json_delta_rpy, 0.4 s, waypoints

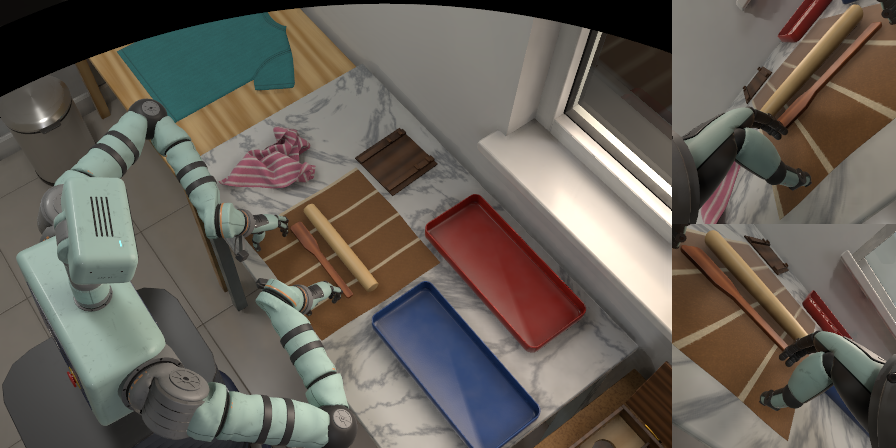R 452 -107 29, 3 0 -100, 100 0 3, 49, tips 12 8 105, 18 70 106, 3 70 105. L 451 103 29, 3 0 -100, -100 0 -3, 60, tips 13 -3 105, 18 -74 105, 4 -77 105. Base. Camera 102 -799 1694, 26 44 -86, 82 -57 -4

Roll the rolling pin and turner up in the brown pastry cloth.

{"right": {"position": {"x": -1.4, "y": 0.6, "z": -19.1}, "rotation": {"roll": 0.0, "pitch": -0.2, "yaw": 0.1}, "grip": 0.62, "thumb": {"thumb_x": 0.1, "thumb_y": -0.6, "thumb_z": 0.0}, "index": {"index_x": 0.0, "index_y": 0.3, "index_z": 0.0}, "middle": {"middle_x": 0.0, "middle_y": 0.3, "middle_z": 0.0}}, "left": {"position": {"x": -1.0, "y": 0.5, "z": -19.7}, "rotation": {"roll": -0.1, "pitch": -0.1, "yaw": 0.0}, "grip": 0.49, "thumb": {"thumb_x": 0.9, "thumb_y": -16.4, "thumb_z": -1.1}, "index": {"index_x": -0.1, "index_y": 11.0, "index_z": -0.9}, "middle": {"middle_x": 0.0, "middle_y": 6.8, "middle_z": -1.0}}, "base": {"forward": -0.1, "left": 0.0, "turn_left": 0.0}}
